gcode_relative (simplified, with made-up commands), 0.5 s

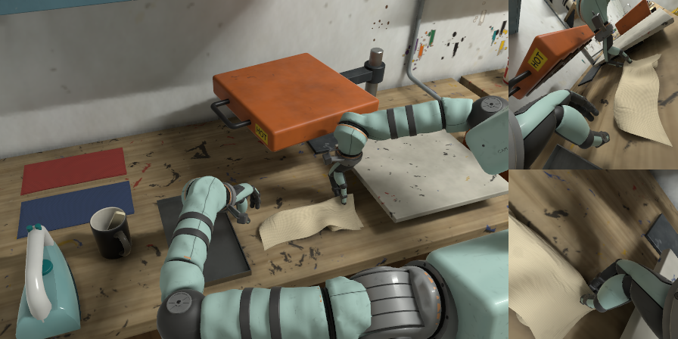R 531 61 23, -53 0 -85, 85 0 -53, 1, tips 14 29 105, 18 42 106, 3 43 106. L 531 304 52, 7 -27 -96, -69 68 -24, 31, tips 13 -18 105, 18 -61 105, 3 -61 106. Camera -271 556 832, 75 -24 -61, -32 -95 -1

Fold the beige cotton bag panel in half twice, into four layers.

T1 G91 G1 X0.0 Y0.1 Z0.0 A0.0 B0.0 C0.0 S0.0
T2 G91 G1 X-5.7 Y8.9 Z-3.4 A-6.9 B-13.4 C-12.7 S31.1
